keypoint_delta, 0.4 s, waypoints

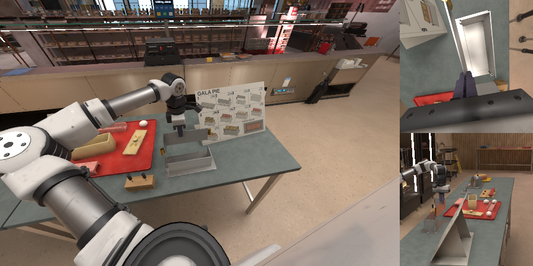R -87 411 432, 1 100 1, 20 0 -98, 2. Base. Camera 1438, 0 69 73, 100 0 0

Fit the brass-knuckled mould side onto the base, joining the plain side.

R498576501501500495500500503 B500500500
